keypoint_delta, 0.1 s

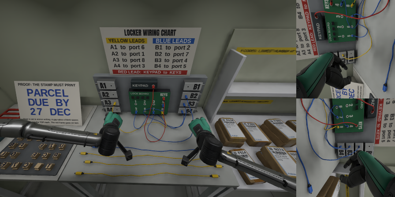R 259 475 339, 63 68 38, -41 -13 90, 12, tips 15 28 124, 15 66 125, 6 43 74, -10 40 66, -22 39 60. L -195 454 351, -68 64 36, -44 3 -90, 12, tips 15 -28 124, 15 -66 126, 7 -44 74, -10 -40 66, -21 -39 59. Base. Head 0 36. Camera 609, 0 63 78, 100 0 0

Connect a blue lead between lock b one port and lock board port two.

R523519502515495461524497473t499500500i500500500m500500500r500500500l500500500 L464526501492500464483499476t500500500i500500500m500500500r500500500l500500499 B500500500 E501500
